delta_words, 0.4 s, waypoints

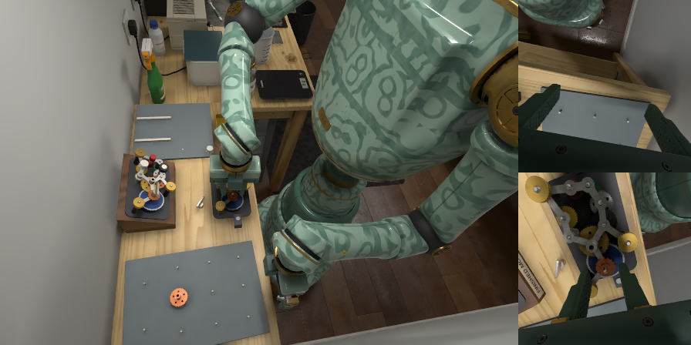R 9 639 355, -1 100 -1, 100 1 7, 36. L 120 639 148, 0 100 -1, 14 -1 -99, 110. Base. Camera 731, 10 84 54, 99 -12 0

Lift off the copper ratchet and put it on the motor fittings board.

R right 1 down 22 near 1 tipaway 0 L right 0 B500500500
